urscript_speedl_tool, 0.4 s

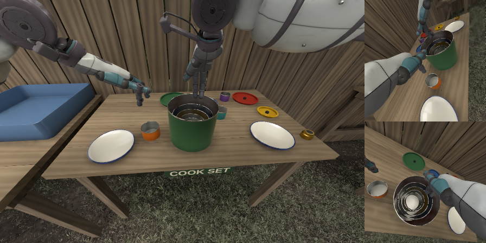R 53 209 393, -3 97 -23, 16 23 96, 0, tips 73 128 91, 30 115 155, 6 115 154. L -202 225 361, -3 100 -2, -71 -3 -71, 0, tips 73 -128 91, 30 -111 155, 6 -161 147. Base. Head -4 39. Camera 439, 0 63 78, 100 0 0

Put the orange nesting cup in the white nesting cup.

speedl(in_tool([-0.179, 0.123, -0.035, -0.31, -0.04, -0.32]), a=5) # right
rq_move(255) # right
set_thumb([0.000, 0.000, 0.000]) # right
set_index([0.000, 0.000, 0.000]) # right
set_middle([0.000, 0.000, 0.000]) # right
speedl(in_tool([-0.011, -0.039, 0.191, -0.23, 0.02, -0.13]), a=5) # left
rq_move(255) # left
set_thumb([0.000, 0.000, 0.000]) # left
set_index([0.000, 0.000, 0.000]) # left
set_middle([0.000, 0.000, 0.000]) # left
set_base([0.000, 0.000, 0.000])
set_head([0.00, 0.00])
